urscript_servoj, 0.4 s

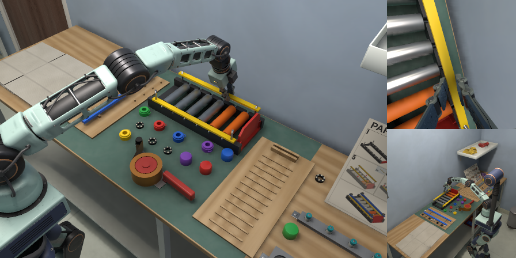R joints 20 68 21 41 -17 49 82, 814 -155 102, 41 0 -91, 91 1 41, 20. Torso joints 371. Base. Camera -100 -663 924, 57 42 -70, 61 -79 2
servoj([0.3547, 1.1885, 0.3684, 0.7239, -0.2996, 0.8567, 1.4324])
rq_move(218)
set_torso([0.371])
set_base([0.000, 0.000, 0.0000])

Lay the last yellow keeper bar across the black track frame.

servoj([0.3275, 1.2626, 0.3603, 0.6027, -0.2984, 0.9361, 1.4190])
rq_move(255)
